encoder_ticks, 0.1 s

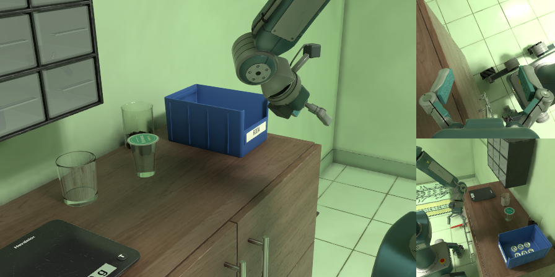R joints 6 13 129 -47 68 -41, 316 -169 174, -35 -64 -68, -90 43 5, 70. Camera 77 693 489, 44 -81 -38, -88 -47 -2
2121,2198,3521,1514,2819,1576,70

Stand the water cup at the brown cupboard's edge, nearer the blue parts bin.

2126,2214,3506,1609,2737,1650,70
